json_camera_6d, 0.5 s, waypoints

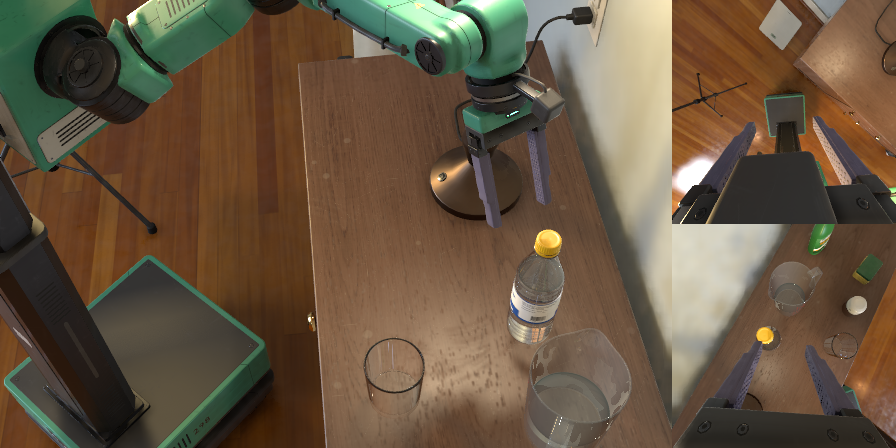R 218 -23 1028, 25 84 49, -89 40 -24, 60. L -229 -523 1256, 5 60 80, 76 50 -42, 80. Camera 1098, -6 -60 -80
{"right": {"position": [0.218, -0.023, 1.028], "rotation": [0.394, 0.376, -0.838, -0.885, 0.400, -0.237], "gripper": 0.060}, "left": {"position": [-0.229, -0.523, 1.256], "rotation": [0.649, -0.629, 0.428, 0.758, 0.495, -0.424], "gripper": 0.080}}

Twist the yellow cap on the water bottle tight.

{"done": true}
